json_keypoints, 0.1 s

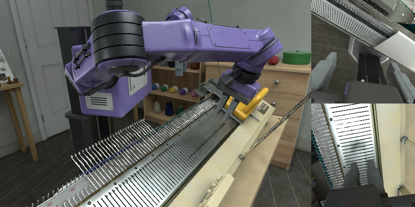R 454 -161 215, -34 20 -92, 87 -30 -38, 18. L 275 136 279, 0 0 -100, 0 -100 0, 94. Base. Camera 445 -765 458, -29 90 -34, 95 30 -3
{"right": {"points": [495.0, -184.3, 325.8, 438.0, -154.9, 222.7, 470.8, -166.3, 208.2]}, "left": {"points": [274.4, 135.7, 398.6, 274.6, 78.5, 278.7, 274.4, 192.5, 278.6]}, "base": [0.0, 0.0, 0.000]}

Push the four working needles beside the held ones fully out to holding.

{"right": {"points": [477.6, -237.8, 299.0, 408.4, -211.1, 202.8, 439.5, -222.4, 184.7]}, "left": {"points": [274.3, 135.8, 398.7, 274.6, 78.7, 278.7, 274.4, 192.7, 278.6]}}
